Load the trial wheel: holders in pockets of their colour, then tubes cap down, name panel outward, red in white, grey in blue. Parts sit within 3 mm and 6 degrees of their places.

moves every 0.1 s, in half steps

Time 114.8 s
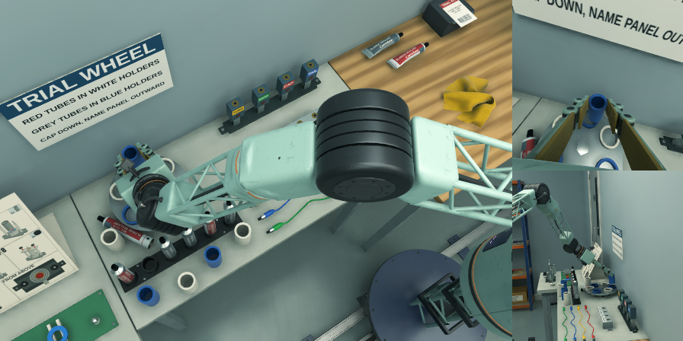C567 R427773374458563565580493560043e540630313

R492522498486498520500
R496518498
hold
hold
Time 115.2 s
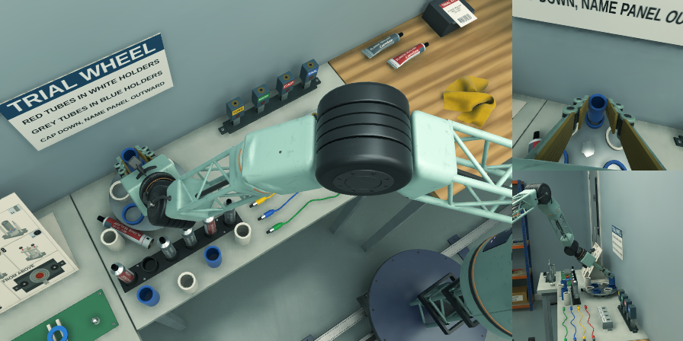C567 R426776374453564561580500561043e540630315

hold
R502500501499500502500
hold
R500506500500500500500
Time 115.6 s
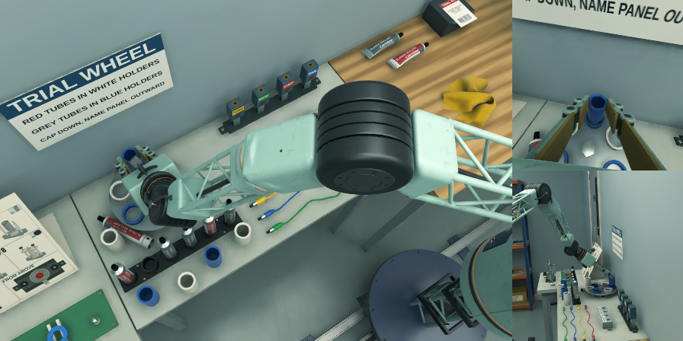C567 R426776374453564561580501561043e540630316

R498514499499500497500
R498520499
R500522500
R501520498
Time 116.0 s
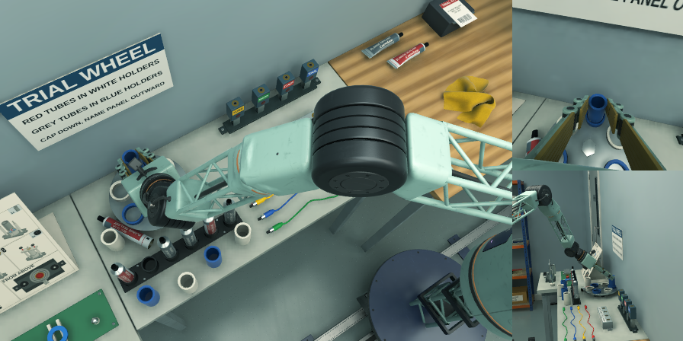C567 R426779374454564561580500560043e539633316

R502520501
R502514501
hold
hold
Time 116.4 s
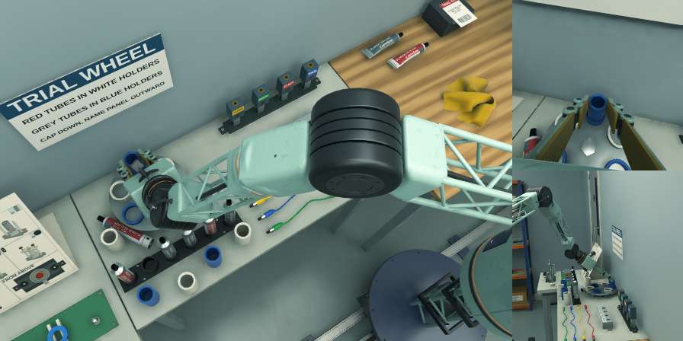C567 R426782374453564561580501561043e538635316

R500500500498502499513
hold
R500500500500500500500
hold
